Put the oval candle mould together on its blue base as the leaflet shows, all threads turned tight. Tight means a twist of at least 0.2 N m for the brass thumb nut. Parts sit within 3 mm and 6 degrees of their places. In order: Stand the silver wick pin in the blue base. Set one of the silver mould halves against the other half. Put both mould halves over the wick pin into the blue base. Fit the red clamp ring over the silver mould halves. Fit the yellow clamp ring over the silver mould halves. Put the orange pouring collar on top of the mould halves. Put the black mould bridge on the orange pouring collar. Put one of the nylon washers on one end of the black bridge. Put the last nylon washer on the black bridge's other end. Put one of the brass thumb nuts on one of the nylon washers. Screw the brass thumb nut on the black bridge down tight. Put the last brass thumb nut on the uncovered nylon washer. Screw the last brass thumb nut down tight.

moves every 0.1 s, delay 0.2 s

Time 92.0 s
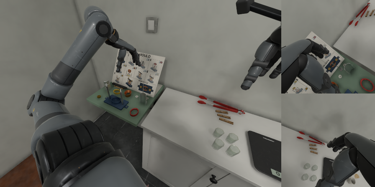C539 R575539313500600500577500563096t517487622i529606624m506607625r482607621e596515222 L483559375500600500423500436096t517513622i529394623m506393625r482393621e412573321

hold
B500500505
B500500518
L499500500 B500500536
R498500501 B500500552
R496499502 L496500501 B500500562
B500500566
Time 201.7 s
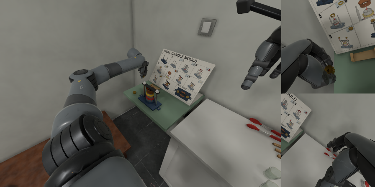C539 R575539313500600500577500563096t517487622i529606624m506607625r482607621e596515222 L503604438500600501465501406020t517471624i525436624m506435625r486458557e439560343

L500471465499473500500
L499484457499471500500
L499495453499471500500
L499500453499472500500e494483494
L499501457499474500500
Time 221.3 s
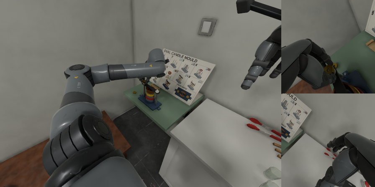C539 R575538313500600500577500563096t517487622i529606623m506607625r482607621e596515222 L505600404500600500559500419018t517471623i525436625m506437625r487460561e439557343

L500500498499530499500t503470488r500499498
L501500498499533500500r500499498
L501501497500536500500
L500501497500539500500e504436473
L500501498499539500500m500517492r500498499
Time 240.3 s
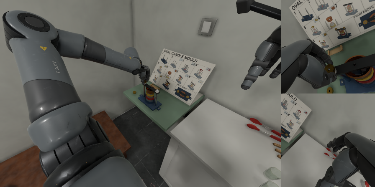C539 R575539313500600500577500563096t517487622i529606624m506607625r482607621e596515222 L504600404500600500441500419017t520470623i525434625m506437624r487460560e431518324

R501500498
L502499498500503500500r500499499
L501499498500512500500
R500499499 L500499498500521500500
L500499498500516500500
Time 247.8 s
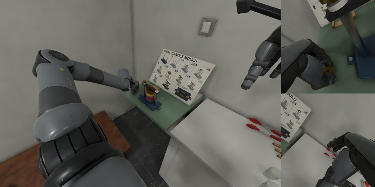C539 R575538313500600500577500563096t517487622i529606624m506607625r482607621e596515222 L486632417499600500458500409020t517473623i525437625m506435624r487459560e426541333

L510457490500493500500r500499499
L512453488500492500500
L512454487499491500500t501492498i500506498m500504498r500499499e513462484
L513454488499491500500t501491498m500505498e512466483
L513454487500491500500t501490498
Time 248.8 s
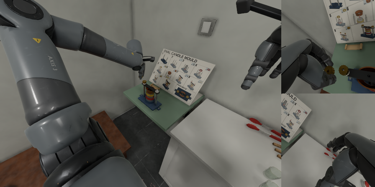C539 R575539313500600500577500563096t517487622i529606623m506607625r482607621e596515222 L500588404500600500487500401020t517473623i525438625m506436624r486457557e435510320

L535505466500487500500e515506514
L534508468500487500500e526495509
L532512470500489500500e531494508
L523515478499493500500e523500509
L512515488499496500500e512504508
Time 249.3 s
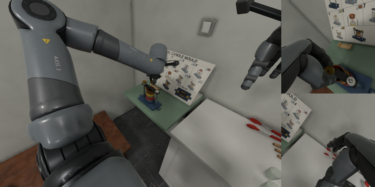C539 R575539313500600500577500563096t517487622i529606623m506607625r482607621e596515222 L521590385499600501514501401020t517473623i525438625m506436624r486457557e444511326

L504509496e504504505
hold
Lt501493498i500504499m500503499
hold
hold
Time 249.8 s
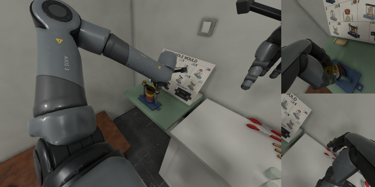C539 R575539313500600500577500563096t517487622i529606624m506607625r482607621e596515222 L524595381499600500517500402020t517473623i525438625m506436624r486457557e448512328

hold
L502500501
L503500501501500501500e504501502
L502503500e502504504
L500506500e500505504
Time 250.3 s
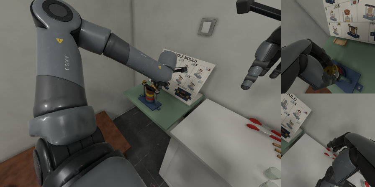C539 R575539313500600500577500563096t517487622i529606624m506607625r482607621e596515222 L525595382499600500517500402020t517473623i525437625m506436624r486457557e449512328

L500508500e502504503
L500509500500501500500e501503502
L500506500500507500500e493505502
L501502499500515499500e482510502
L501500499500523499500t500492498
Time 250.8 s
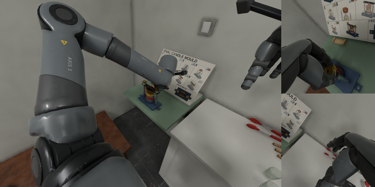C539 R575539313500600500577500563096t517487622i529606623m506607625r482607621e596515222 L525598382498600501515501401020t517473623i525438625m506436624r486457557e449514329

L501500499500528500500t500491499m500504499
L501500499500526500500t500492499
L502500500500521500500t501493499i500503499m500503499
L502500500500512500500t501492498m500504499
L501500500500504500500t501490497i500503499
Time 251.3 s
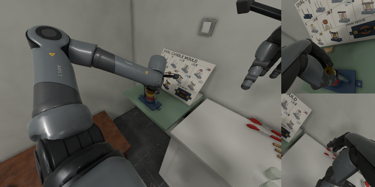C539 R575539313500600500577500563096t517487622i529606624m506607625r482607621e596515222 L525598381499600501472501404020t517473624i525438624m506436624r486457557e435525331

Lt501489497m500505498
hold
R501500500 Lt501492499m500504499
Lt500497500i500501500m500501500
Lt500501500i500499500m500499500
Lt500501500i500498500m500499500
R500500500 L499501500t500502500i500497500m500498500
Lt500502500i500497500m500497500
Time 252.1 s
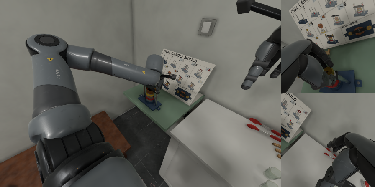C539 R575539313500600500577500563096t517487622i529606623m506607625r482607621e596515222 L525598381499600501465501406021t516475624i525439624m506434625r486457557e431530332

Lt500505500i501492501m500494500r500501501
Lt500505500i501491501m500494500r500501505
Lt501503500i501492500
Lr500501505
Lm500499500r500501505
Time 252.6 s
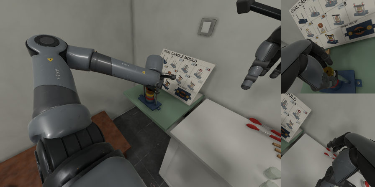C539 R575539313500600500577500563096t517487622i529606624m506607625r482607621e596515222 L525598381499600501466501406034t516479624i526430625m506428625r487458560e431530332

Li500499500
L500500501r500501503
L500501506499500499500
L498502510r500500501
L494502512
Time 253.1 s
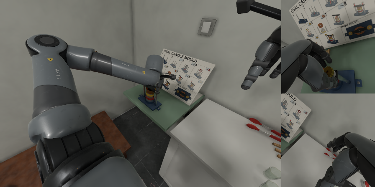C539 R575539313500600500577500563096t517487622i529606623m506607625r482607621e596515222 L525598382499600501466501406037t517480624i526427624m506427625r487460566e431530332

L492501515t499498500
L495501519
L501501521t499492499
L512500518t501489499
R503501500 L522499510t503490499
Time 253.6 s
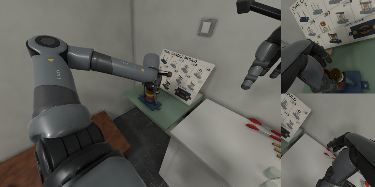C539 R575538313500600500577500563096t517487622i529606624m506607625r482607621e596515223 L522599389500600500466500406044t515488624i526427624m506427625r487460567e431530332

L524499494t502495499
L518500482t502499500
L503500479t501502500
L489499483t500503501
R497499501 L483499491t500504501
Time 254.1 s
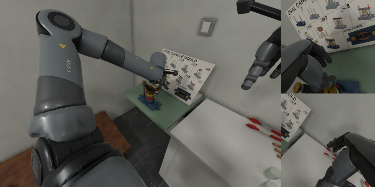C539 R575539313500600500577500563096t517487622i529606624m506607625r482607621e596515222 L531599389499600500465500406033t517476623i526427624m506427625r487460567e443517331

L482501498t498505501
L483502505t495504500
L485502511
L491502518t493496499
L499501522500500500500t495492499
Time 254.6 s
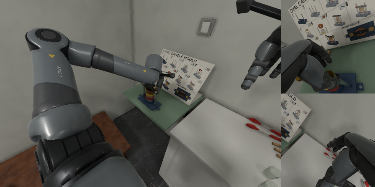C539 R575538313500600500577500563096t517487622i529606623m506607625r482607621e596515223 L524599385500600501466501406042t521485624i526427624m506427625r487460567e432528332

L512499519t498490499
L521499510t501492499
R503500498 L524500494t502495500
R501500498 L518500482t504498500
L503500479t504502501
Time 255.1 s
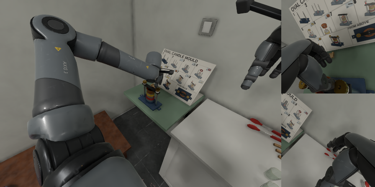C539 R575539313500600500577500563096t517487622i529606623m506607625r482607621e596515222 L528600393500600500466500406034t512477622i526427624m506427625r487460567e445517330

L490499482t503504501
L483500489t501505501
R498499501 L480501497t499507501
L481501505t496508501
L483502512t493506500
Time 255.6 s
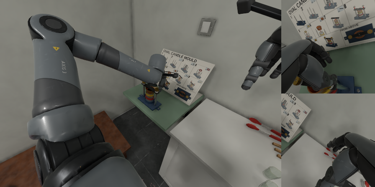C539 R575539313500600500577500563096t517487622i529606623m506607625r482607621e596515222 L528599385501600501466501406031t521474623i526427624m506427625r487460567e438521330

R497500502 L489502519t493499500
L498502522t493493499
R502501501 L512500518t496489499
L522500509t499491499
R503500497 L524500494t501494500
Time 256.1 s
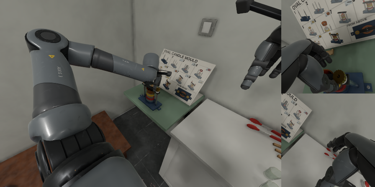C539 R575538313500600500577500563096t517487622i529606623m506607625r482607621e597515222 L523600391500600500466500406042t514485624i526427624m506427625r487460567e439521330

R501500498 L519499482t505497500
L505500478t505502501
L490500481t504504501
L482499490t502505501
R497499501 L480500498t500506501
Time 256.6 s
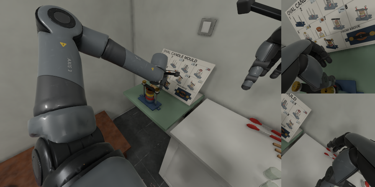C539 R575539313500600500577500563096t517487622i529606623m506607625r482607621e596515222 L530599387500600500466500406031t517475623i526427624m506427625r487460567e441517330

L482501505t497506500
L485502512t494503500
L490502518t494498499
L499501522t494492499
L512500519t497489499
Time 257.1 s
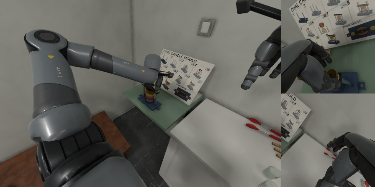C539 R575538313500600500577500563096t517487622i529606623m506607625r482607621e596515223 L523599387500600500466500406045t520488624i526427624m506427625r487460567e431528332

L522500509t500491499
R503500498 L524500494t502494500
R501500498 L520499483
L511500486t505502501
L502500495t503504501
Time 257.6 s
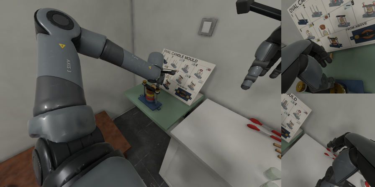C539 R575539313500600500577500563096t517487622i529606623m506607625r482607621e596515222 L530600391500600500465500406031t513474622i526427624m506427625r487460567e447515330

Lt501504500
L498500501t500503500
R500500501
L498499499
L493499492
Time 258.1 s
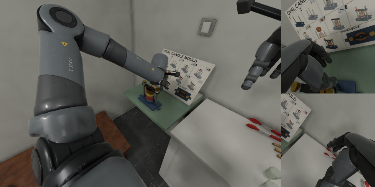C539 R575539313500600500577500563096t517487622i529606624m506607625r482607621e596515222 L532600389500600500466500406036t517479623i526427624m506427625r487460567e447515330

L488500486t500501500
L484500490
L482500497t498504501
L483501505t495504501
L485501512t493500500
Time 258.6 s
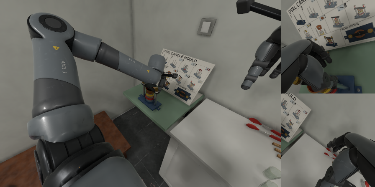C539 R575539313500600500577500563096t517487622i529606623m506607625r482607621e596515222 L527600385501600500466501406035t521478623i526427624m506427625r487460567e438520330

L492501518t493495499
L500501521t496492499
L512500517t499491499
R503500498 L522499508t502495500
L524499494t503498500
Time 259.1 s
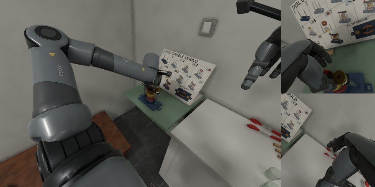C539 R575539313500600500577500563096t517487622i529606623m506607625r482607621e597515222 L523600392500600500466500406039t513482624i526427624m506427625r487460567e439520330

L518500482t506501500
L504500479t505504501
L490499481t503505501
L483499489t501504500
L481501498t499504500
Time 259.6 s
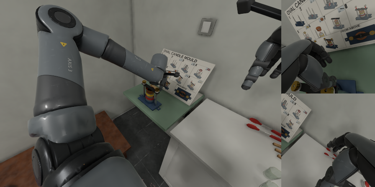C539 R575539313500600500577500563096t517487622i529606624m506607625r482607621e596515222 L530600387500600500466500406034t518477623i526427624m506427625r487460567e442517330

R498500501 L482501506t496503500
L485501512t494500500
L492501518t494495500
L500501521t495491499
L512500518t498489499
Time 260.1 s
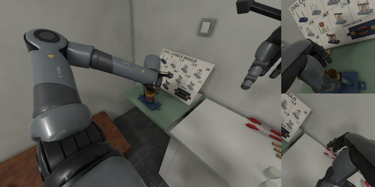C539 R575538313500600500577500563096t517487622i529606624m506607625r482607621e596515223 L523600387500600500466500406046t518489624i526427624m506427625r487460567e432526331

L522500510t500491499
R503500498 L524499494t502494500
L519499482t504497500
L505500478t505502501
L490500481t503504501
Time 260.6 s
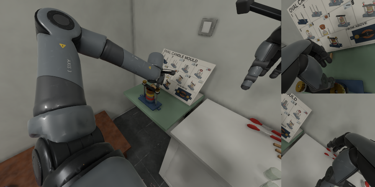C539 R575539313500600500577500563096t517487622i529606624m506607625r482607621e596515222 L530600391500600500465500406030t513473622i526427624m506427625r487460567e446515330

L483500490t502505501
R497500502 L480500499t499506501e472521502
R498500502 L481501506t496506500e477521502
L483502510t494504500e484516501
L484501509t494497499e490505497
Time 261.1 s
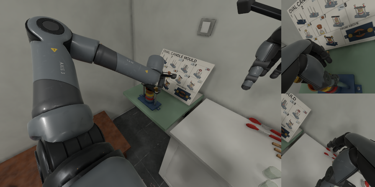C539 R575539313500600500577500563096t517487622i529606624m506607625r482607621e596515222 L526600385501600500466501406035t524478624i526427624m506427625r487460567e436522330

L487499505500498500500t494493499e492499495
L495497496500487500500t496494499e492520506
L499496489500476501500t499497500e492554520
R502500498 L502497489500470501500e503574528
L507499491500470500500
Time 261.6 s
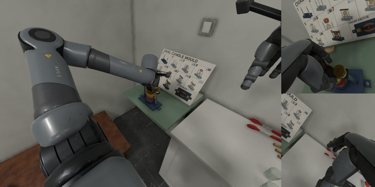C539 R575539313500600500577500563096t517487622i529606624m506607625r482607621e596515222 L520600385500600500479500402038t515481623i526427624m506427625r487460567e429535333

L510502494500470500500t501500500
L511503497500471501500
L508501498500482501500
hold
R498499499
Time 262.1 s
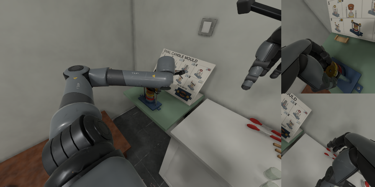C539 R575539313500600500577500563096t517487622i529606623m506607625r482607621e596515222 L523600382501600500529500404037t517480623i526427624m506427625r487460567e440560343

R497499500 L497500500500500500500
hold
hold
L500500499
L499500499t500498500i500502500m500503500
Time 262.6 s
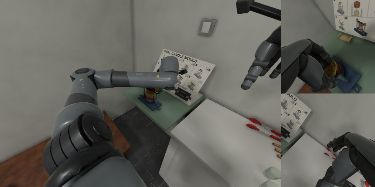C539 R575539313500600500577500563096t517487622i529606624m506607625r482607621e596515222 L524600382500600500534500406037t517480623i526427624m506427625r487460567e442562344

Lt500496500i500504500m500505500
L499500500t500496500m500505500
Lt500496500i500504500m500505500
Lt500496500i500504500m500505500
Li500504500m500505500
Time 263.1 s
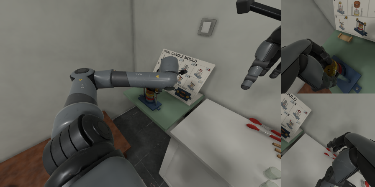C539 R575539313500600500577500563096t517487622i529606623m506607625r482607621e596515222 L523600382500600500534500406030t517477623i526430624m506431625r487460567e442562344

Lt500502500i500504500m500505500
Lt500502500i500504500m500505500
Li500504500m500506500
Li500505500m500500499
Lt501493499i500502499m500503498
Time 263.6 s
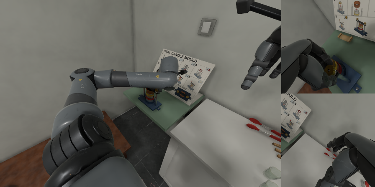C539 R575539313500600500577500563096t517487622i529606624m506607625r482607621e596515222 L523600382500600500534500406023t517476624i525435625m506437625r487460567e441561344

Lt502483496i500506498m500507496r500500498
L501500499t502476493i499510496m500511495r500500497
hold
L501500499500501500500i499512496m500512495r500500497
L501499498500507500500r500500497
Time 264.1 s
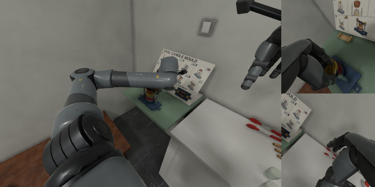C539 R575539313500600500577500563096t517487622i529606623m506607625r482607621e596515222 L523600382500600500534500406018t516473623i525437624m506439624r487460564e442562344

L501499497500514500500t503477493
L501500497500519500500t503474491i499514495m500514494r500500497
L501500497500521500500t504472490i499516494m500515493
L500500497500524500500t504471489m500516492r500500497
L500500498499527500500i499517494r500499498
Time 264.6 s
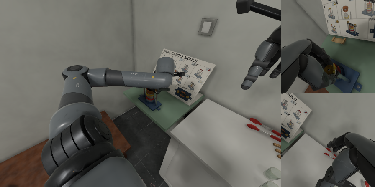C539 R575539313500600500577500563096t517487622i529606623m506607625r482607621e596515222 L523600381500600500512500401018t517472623i525437624m506439624r487460560e437558342

L500500498499527500500t503471489r500499498e484447480
L500501497500527500500
L500501496500529500500e507424470
L499501496499533500500r500499499
L498500497499535499500
